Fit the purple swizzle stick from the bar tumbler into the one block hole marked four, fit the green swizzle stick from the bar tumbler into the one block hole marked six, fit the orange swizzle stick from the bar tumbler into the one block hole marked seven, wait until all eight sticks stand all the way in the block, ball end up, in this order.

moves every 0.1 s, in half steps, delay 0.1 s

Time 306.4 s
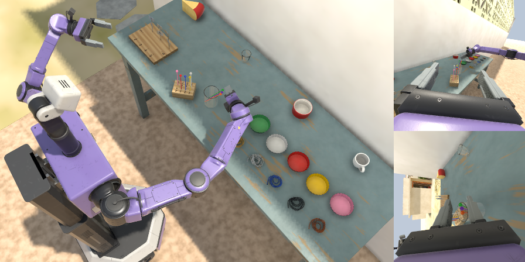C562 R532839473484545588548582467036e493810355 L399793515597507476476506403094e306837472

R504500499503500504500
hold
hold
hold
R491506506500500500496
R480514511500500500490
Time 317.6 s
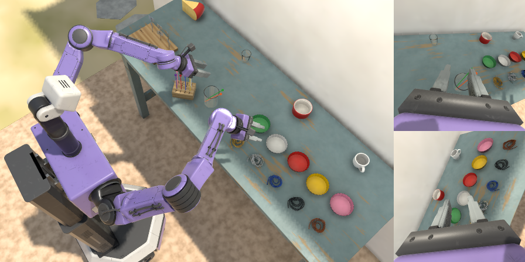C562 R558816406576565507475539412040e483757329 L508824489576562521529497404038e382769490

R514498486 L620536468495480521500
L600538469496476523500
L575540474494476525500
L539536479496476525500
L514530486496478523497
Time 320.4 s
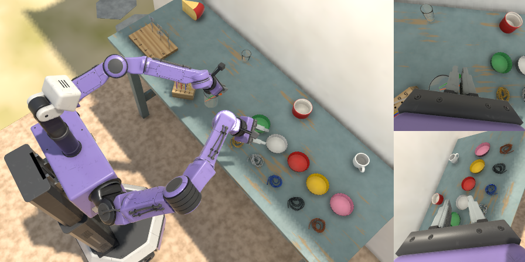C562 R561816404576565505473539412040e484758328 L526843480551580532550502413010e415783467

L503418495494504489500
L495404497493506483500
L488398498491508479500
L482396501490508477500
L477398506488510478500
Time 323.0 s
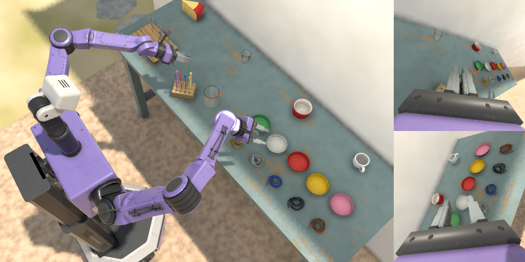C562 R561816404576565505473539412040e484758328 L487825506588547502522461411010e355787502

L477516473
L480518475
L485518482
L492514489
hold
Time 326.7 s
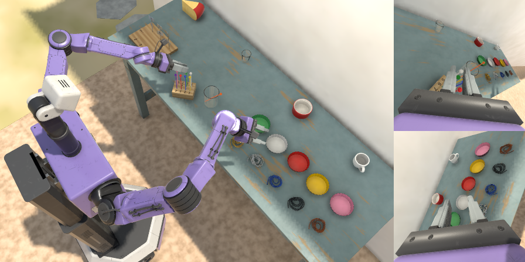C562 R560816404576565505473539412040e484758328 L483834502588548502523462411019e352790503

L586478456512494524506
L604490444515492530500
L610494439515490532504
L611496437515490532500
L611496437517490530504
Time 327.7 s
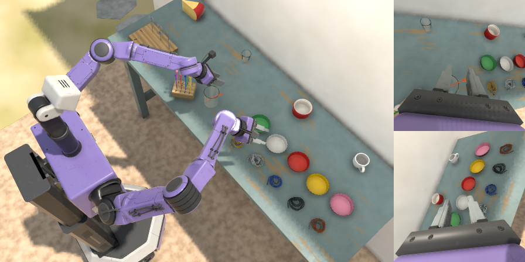C562 R560816404576565505473539412040e484758328 L522831481561576522541493409036e403777480

L524528472512494522500
L504522487509494515500
hold
hold
hold
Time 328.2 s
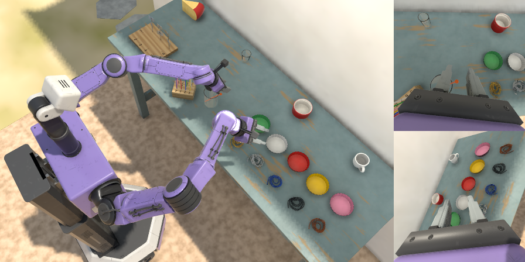C562 R560816404576565505473539412040e484758328 L527835476550581530545505411036e416781465

R500500500
hold
hold
L496512499500500500496
L491526497500500500490
L485542494
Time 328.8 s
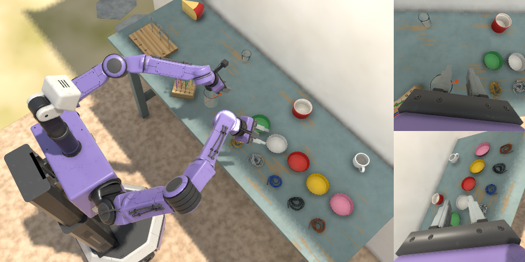C562 R560816404576565505473539412040e484758328 L527835476550581530545505411026e416781465

L483550493
L483548493
L485538494
L489524498
L496512499500502500497
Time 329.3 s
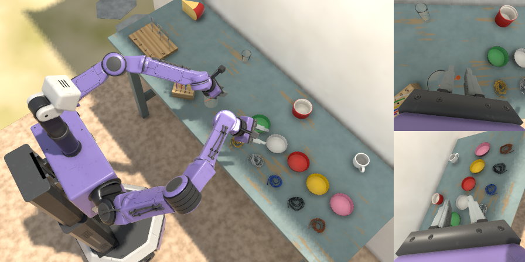C562 R560816404576565505473539412040e484758328 L524844475550581530545505411026e414782468

L498504498500500500497
L500502500500500500477
hold
L500500500
hold
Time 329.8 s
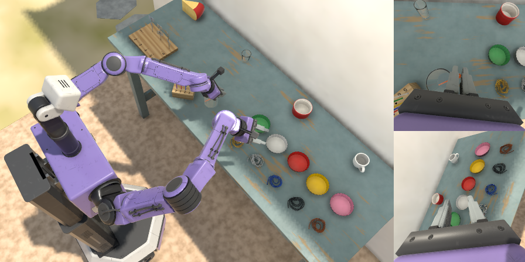C562 R560816404576565505473539412040e484758328 L523845475550581530545505411010e414782468

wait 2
L504484497498502500500
L507466495498504498500
L507438493493510495500
L503418493490516491500
L497404496486522490500
L492398499484526488500
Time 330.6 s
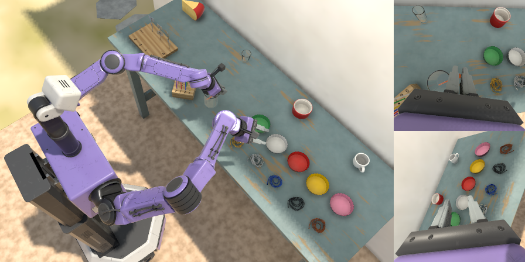C562 R561816404576565505473539412040e484758328 L524837474553581525541502409010e413780470

L488398504482528487500
L485400509482530487500
L470412527479534485500
L451428547479536485500
L429454572479534483500
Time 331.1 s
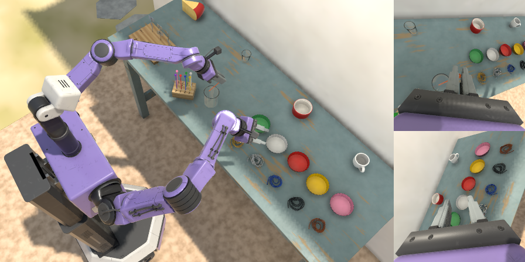C562 R561816404576565506473539412040e484758328 L521816475563577502520486403010e401776482

L415478589479532485500
L409496598479532485500
L407504600480532487500
L407508602482532487500
L407510602482532487500
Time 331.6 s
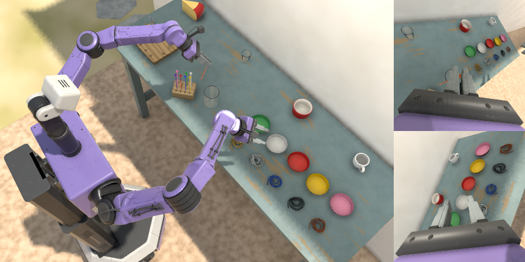C562 R560816404576565506473539412040e484758328 L506812491569570479498473404010e385783495

L407516600479532485500
L407526590479532485500
L419544550480532487500
L436560506482528489500
L458562479487522492500
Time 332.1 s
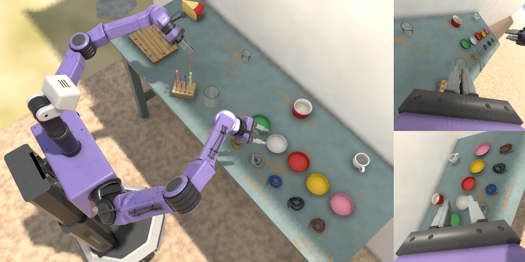C562 R560816404576565506473539412040e484758328 L488815510568558456474462411010e374793501

L473550472491516493500
L487530480
hold
hold
L500502498
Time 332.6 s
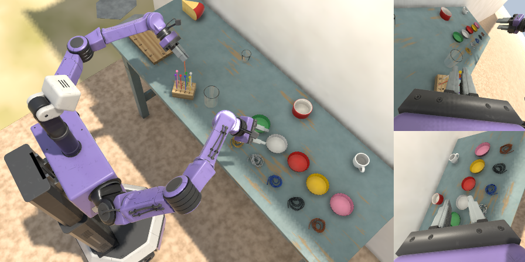C562 R560816404576565505473539412040e484758328 L482824506565552445463458417010e370799502

hold
hold
hold
L493504493
L487508484
L480514475
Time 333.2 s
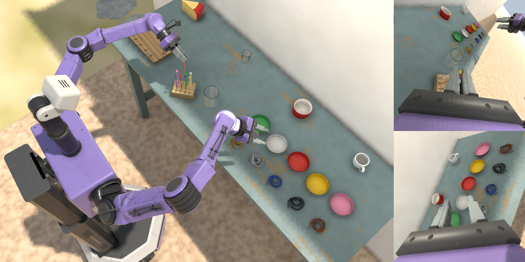C562 R561816404576565505473539412040e484758328 L482825505565552445463458417010e369800502

L477516471
L480518475
L485518482
hold
L497508494
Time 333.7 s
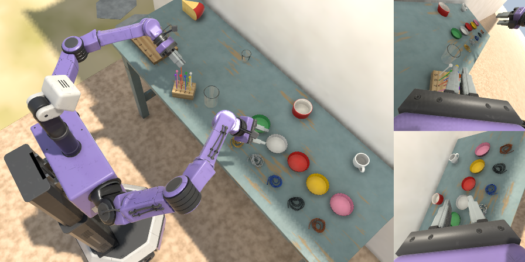C562 R560816404576565505473539412040e484758328 L478828501565552445463458417010e363801503

hold
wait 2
L498500500
L498502500
L498504500
L500506500
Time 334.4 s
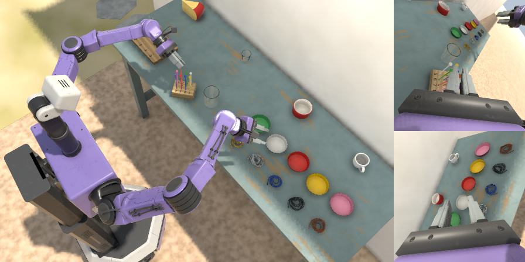C562 R560816404576565505473539412040e484758328 L478829501565552445463458417010e363801503

L500506500
L500506500
L500506500
L500506500
hold
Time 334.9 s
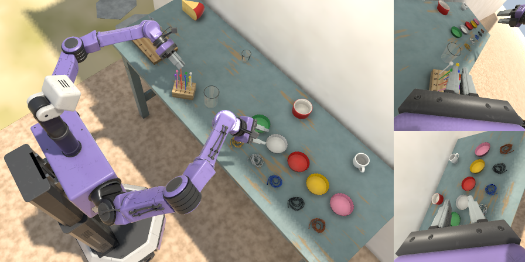C562 R560816404576565505473539412040e484758328 L478830501565552444463458417010e363802503

hold
L500502500
hold
hold
hold
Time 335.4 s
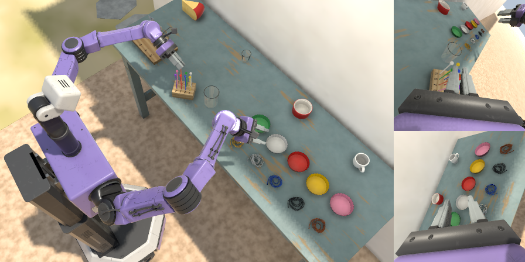C562 R560816404576565505473539412040e484758328 L478831501565552445463458417010e363802503

L500508500
L500518500
L500528500
L500532500
L500532500
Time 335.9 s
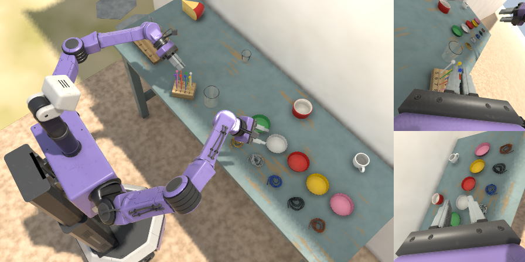C562 R560816404576565505473539412040e484758328 L478834501565552445463458417010e363803503

L500528498500500500510
L500520498500500500506
hold
hold
hold
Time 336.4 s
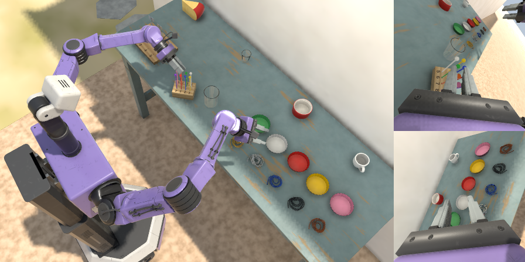C562 R560816404576565505473539412040e484758328 L478838500565552444463458417016e363805503

hold
hold
L499486508
L496470513500500500515
L480448511
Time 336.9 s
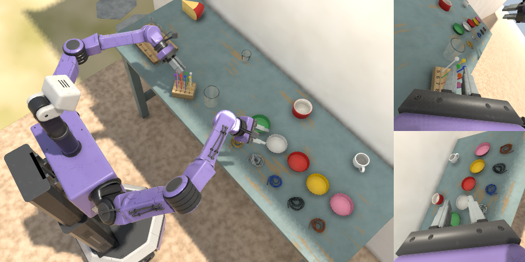C562 R560816404576565505473539412040e484758328 L478837501565552445463458417028e363804503

L459436499500500500533
L433434476
L412438456500500500525
L403446443
L407454442500502500509
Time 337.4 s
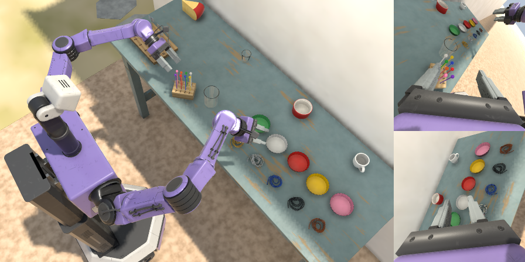C562 R560816404576565505473539412040e484758328 L465824497565552445464458417085e349800503

L427464451
L447476464
L468486479
hold
hold
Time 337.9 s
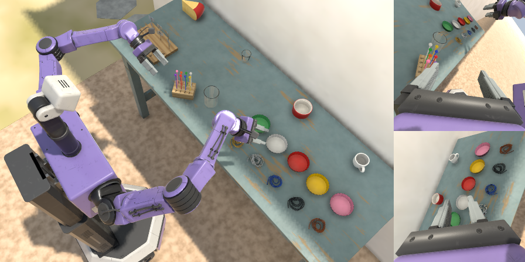C562 R560816404576565505473539412040e484758328 L455819490565552445463458417094e338799502

hold
hold
hold
hold
hold
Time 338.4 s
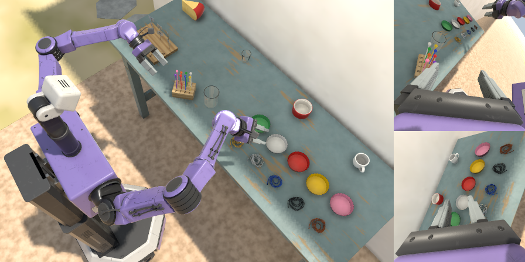C562 R560816404576565505473539412040e484758328 L454819490565552444463458417094e337799502

hold
hold
hold
hold
hold
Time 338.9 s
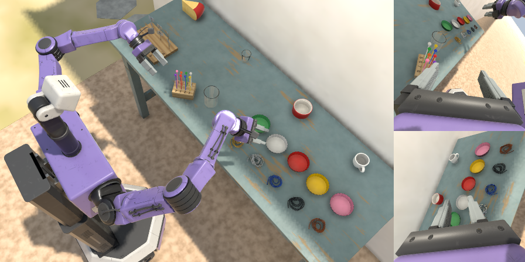C562 R560816404576565505473539412040e484758328 L454819490565552444463458417094e337799502

hold
hold
hold
hold
hold
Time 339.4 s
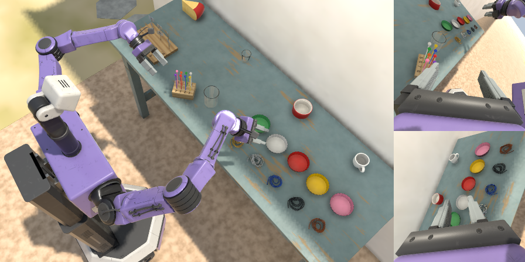C562 R560816404576565505473539412040e484758328 L454819490565552444463458417094e337799502

done
